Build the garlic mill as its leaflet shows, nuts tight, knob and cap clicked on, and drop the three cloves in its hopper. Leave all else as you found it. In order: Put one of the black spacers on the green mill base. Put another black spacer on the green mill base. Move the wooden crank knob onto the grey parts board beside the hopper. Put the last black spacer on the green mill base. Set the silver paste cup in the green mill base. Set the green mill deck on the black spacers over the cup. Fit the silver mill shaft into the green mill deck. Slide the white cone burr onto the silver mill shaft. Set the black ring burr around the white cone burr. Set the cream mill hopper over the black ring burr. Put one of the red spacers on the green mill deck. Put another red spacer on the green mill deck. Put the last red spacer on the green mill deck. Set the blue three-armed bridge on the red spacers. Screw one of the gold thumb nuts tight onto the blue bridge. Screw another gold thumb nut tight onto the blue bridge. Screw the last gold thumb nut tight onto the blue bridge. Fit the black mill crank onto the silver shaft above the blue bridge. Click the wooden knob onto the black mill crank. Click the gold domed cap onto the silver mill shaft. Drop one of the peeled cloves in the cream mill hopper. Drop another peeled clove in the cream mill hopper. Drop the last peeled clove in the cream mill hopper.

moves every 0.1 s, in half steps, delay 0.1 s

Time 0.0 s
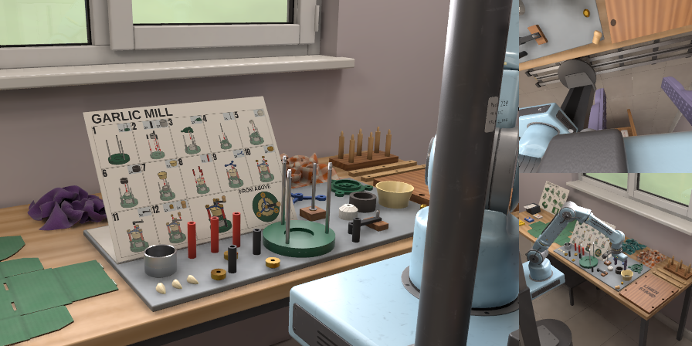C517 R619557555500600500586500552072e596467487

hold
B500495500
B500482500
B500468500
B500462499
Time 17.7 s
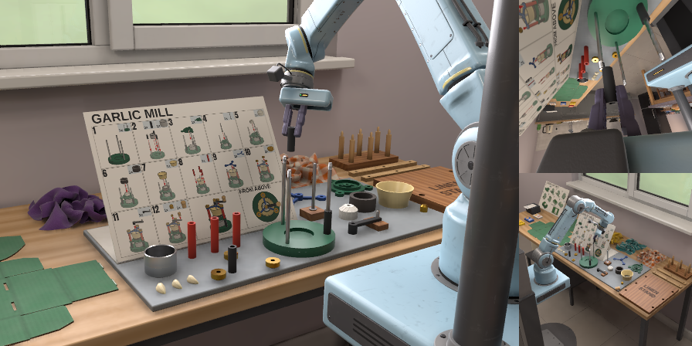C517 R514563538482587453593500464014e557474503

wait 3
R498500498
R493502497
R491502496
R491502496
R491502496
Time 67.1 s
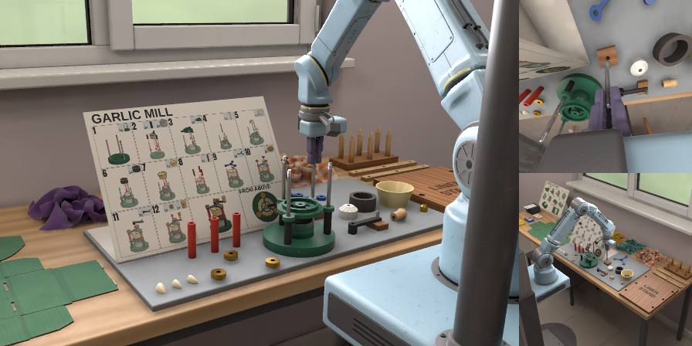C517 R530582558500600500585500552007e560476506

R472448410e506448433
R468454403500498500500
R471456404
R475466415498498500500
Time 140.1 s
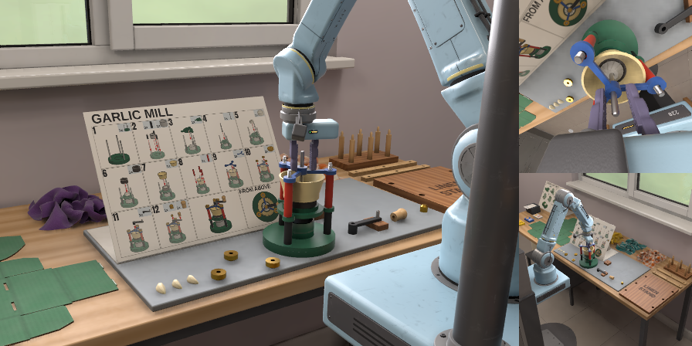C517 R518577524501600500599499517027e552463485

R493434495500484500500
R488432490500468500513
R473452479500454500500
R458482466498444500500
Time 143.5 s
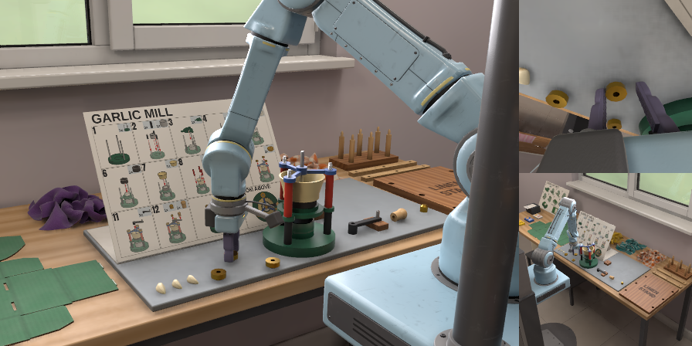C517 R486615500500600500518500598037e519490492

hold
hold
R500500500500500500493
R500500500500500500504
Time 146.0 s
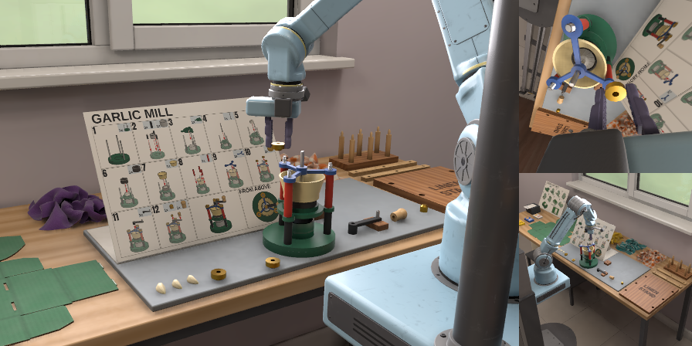C517 R514567533500600500402500518027e572470502

R514498515500484500500
R504504507500492500500
hold
R500500500
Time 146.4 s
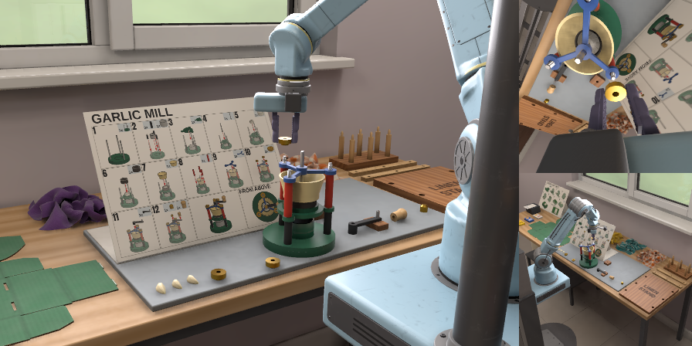C517 R516567537500600500400500505027e576470504

hold
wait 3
R500514500
R500528502498502500500
R500532502
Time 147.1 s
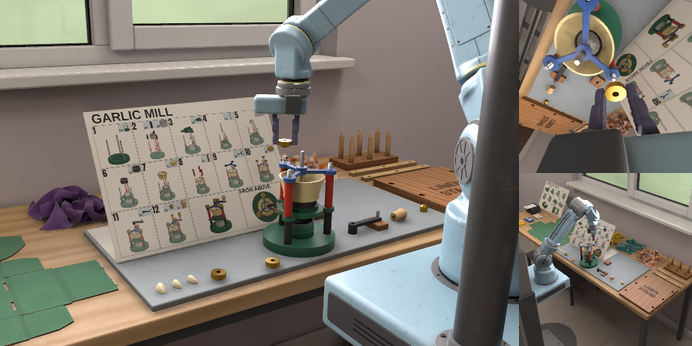C517 R516568536500600500400500506027e575471504

R500526500
R500518498e501512512
R500514500
hold
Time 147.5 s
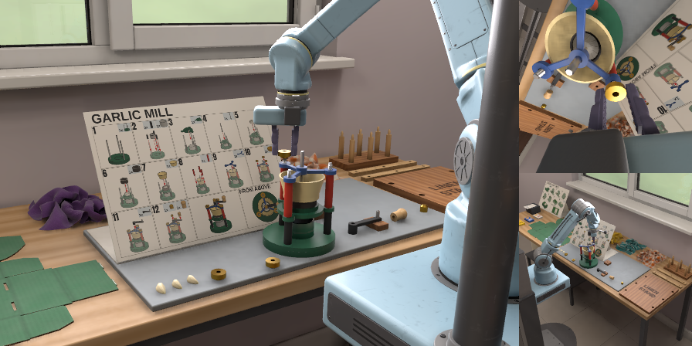C517 R516574537500600499400500506027e575474508

hold
hold
R500504500
R500506500
R500508500
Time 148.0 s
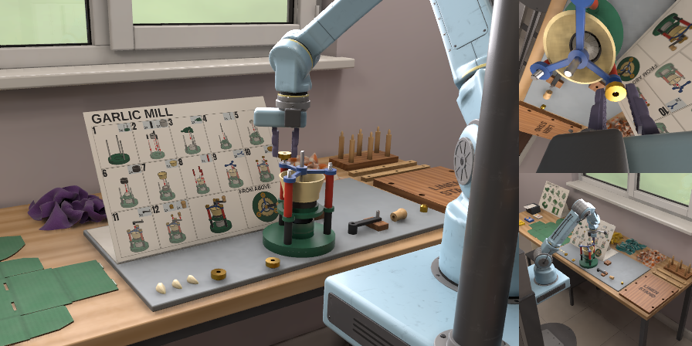C517 R516574537500600499400500506027e575474508

R500506498500506500500
R499504494500544500500
R498504490500586498500
R495504489500604498500
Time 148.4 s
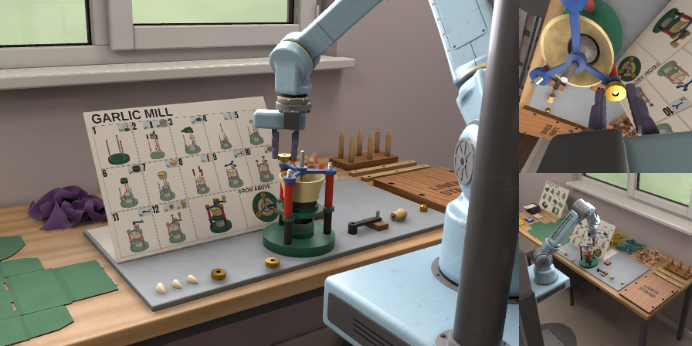C517 R516575536499600499402500520027e573474508

R494504489500610498500
R492504492500608498500
R490504492500608498500
R489504494500608500500
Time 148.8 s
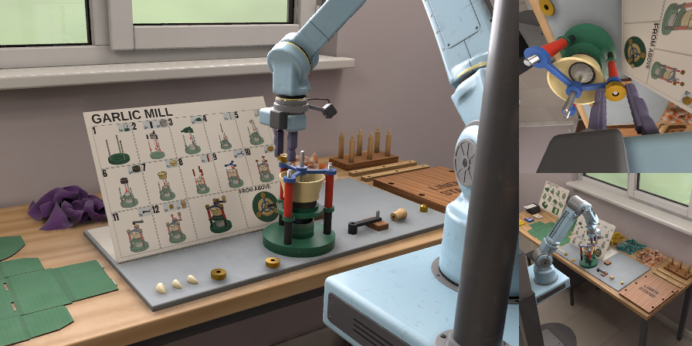C517 R515575534500600500446500584027e567470502

R487504497500610500500
R488504501498608498500
R488504503498608498500
R489504505500612500500
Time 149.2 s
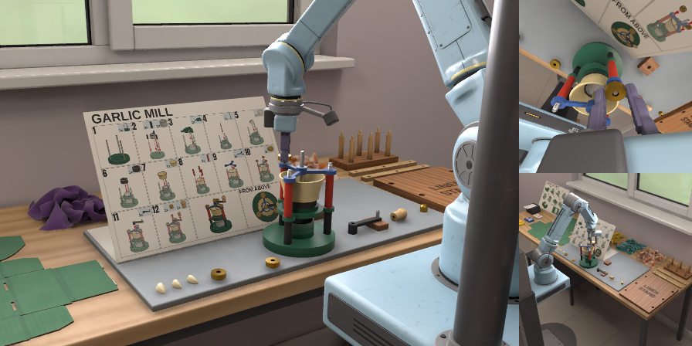C517 R512575533499600500522500598027e559468497

R490504508500610500500
R492504510500610500500e469504490
R494504511500610500500
R497504513500610500500
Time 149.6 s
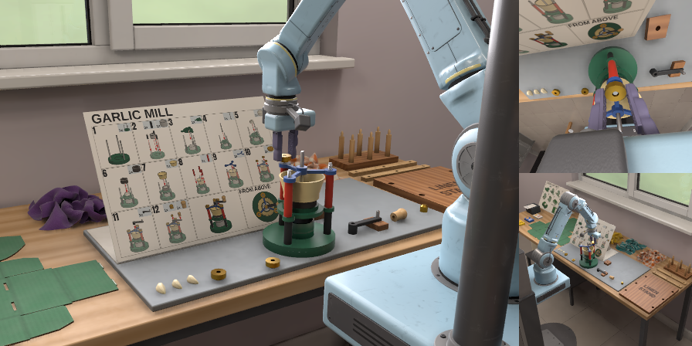C517 R510575535500600501586500551027e552468493

R499504513500608500500
R503504512500608500500
R505506513500608500500
R506506511498610500500
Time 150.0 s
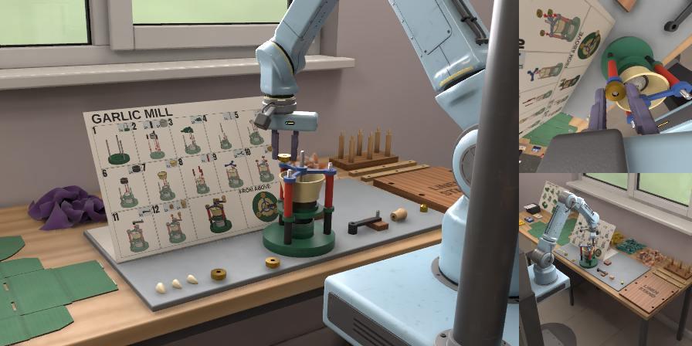C517 R510575537500600501596500473027e545469489

R508506510500608500500
R512506508500608500500
R514506507500610500500
R513506503500608498500
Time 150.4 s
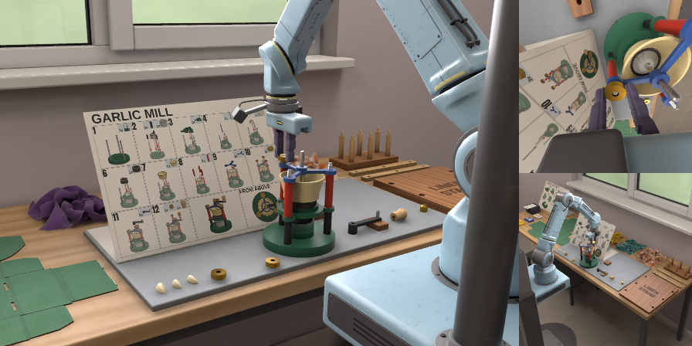C517 R511575539500600500546500411027e539470486

R513506501500602498510
R508504500500564500509
R504504501500522500500
hold
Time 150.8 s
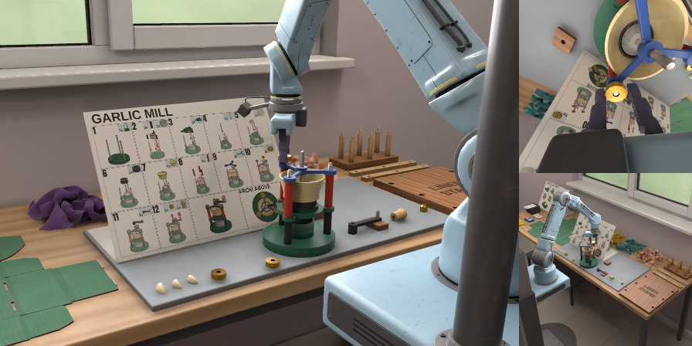C517 R513576540501600500481500402034e534471482

hold
R498498502500490500500
R497498507500472500500
R491498506500438500500e522496518
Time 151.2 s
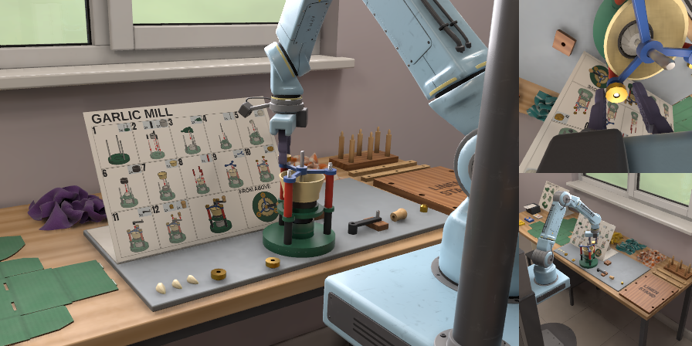C517 R513576540501600500482500402036e534471483

R488500501500406500500
R487498495500394500500
R484500491500392500500
R485500489500388500500
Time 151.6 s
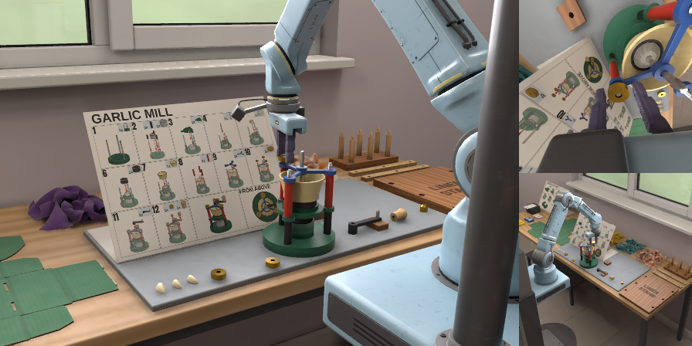C517 R511576540501600500542500409036e539470487

R491500488500388500500
R495498485500390500500
R497500484498390500500
R500502484498390500500
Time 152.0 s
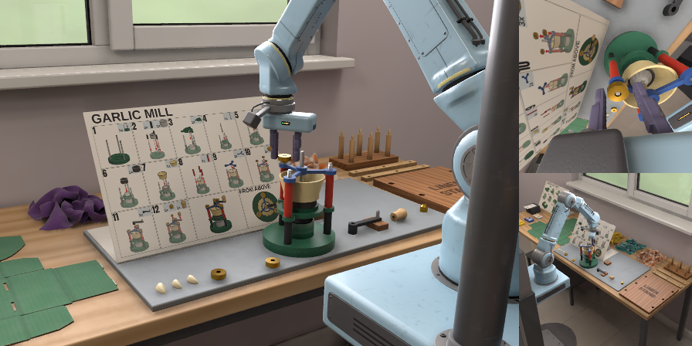C517 R509575538501600501596500471036e545469490

R503500485500390500500
R505498485500388502500
R509500486500390500500
R514500489500388500500
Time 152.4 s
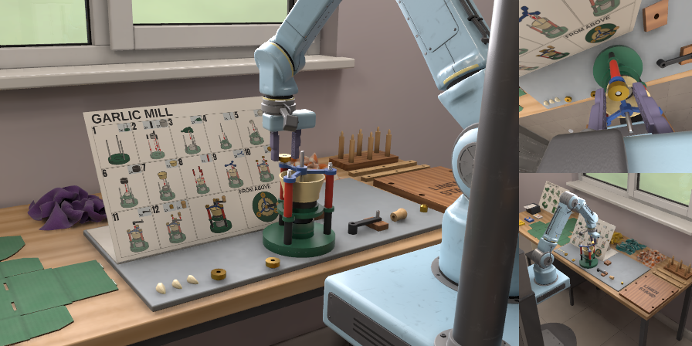C517 R509575534500600500586500551036e551468493

R514500491500388500500
R515500495500388500500
R516500498500388500500
R517500502498388500500e545508527
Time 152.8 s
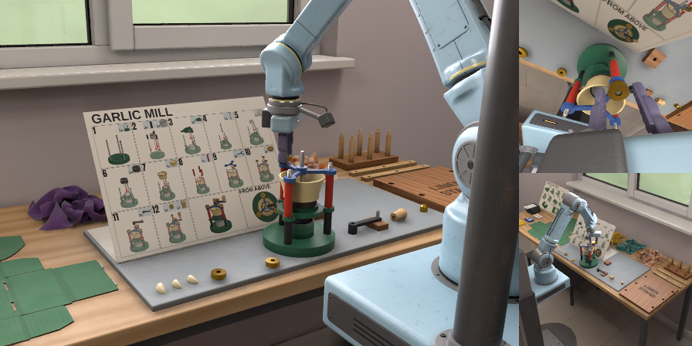C517 R512576532500600500520500598036e559468497

R515500505498390500500e545512529
R514502509500388502500e541512528
R512500510500390502500e537512527
R511500512500390500500
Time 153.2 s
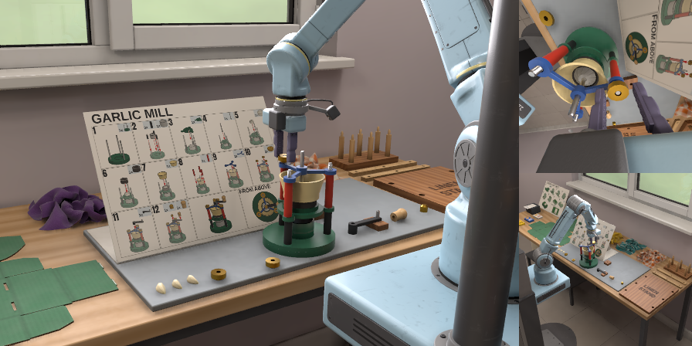C517 R516576533500600500441500580036e568470502

R507500515500394500500
R503500516500394500500
R501502514500398500500e530526532
R496502511498422500500e525526529
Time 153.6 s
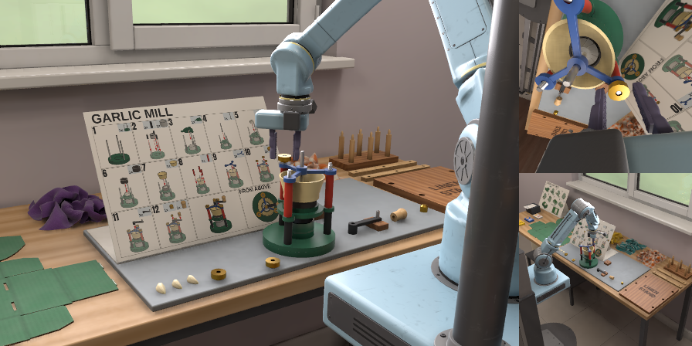C517 R517575536500600500401500511036e574474508

R493500506498454500487e512516518
R494500501500480500500
hold
hold
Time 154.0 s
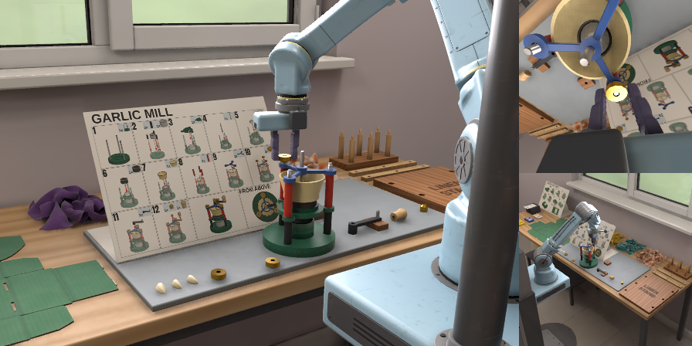C517 R516576538501600499404500471027e577478512

hold
R500500500500500500494
hold
hold
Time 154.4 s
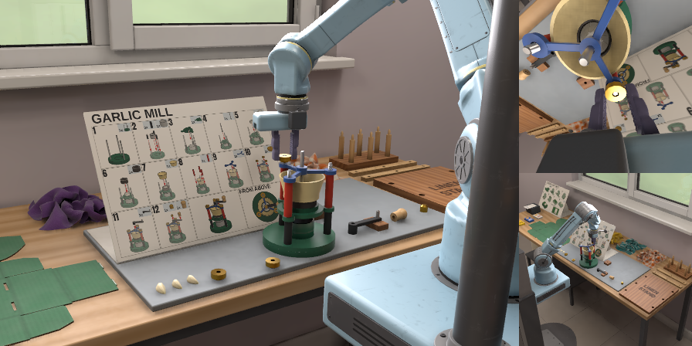C517 R516576538500600499404500471027e577478512

R501500496500544500500e478480476
R502500491500588500500
R501500487500604500500
R499500488500606500500
